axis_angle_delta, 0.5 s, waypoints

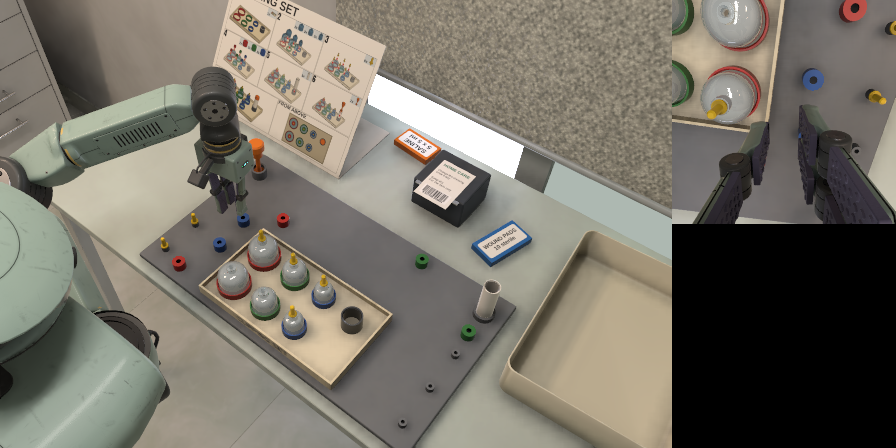R 593 99 147, 0 -1 -100, -9 100 -1, 22. Base. Camera 59 -514 1044, 52 37 -77, 59 -81 0

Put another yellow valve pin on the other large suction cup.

position: -0.8 10.4 -4.9; rotation: 0.99 0.10 0.09 0.2
base: 0.0 0.0 0.0
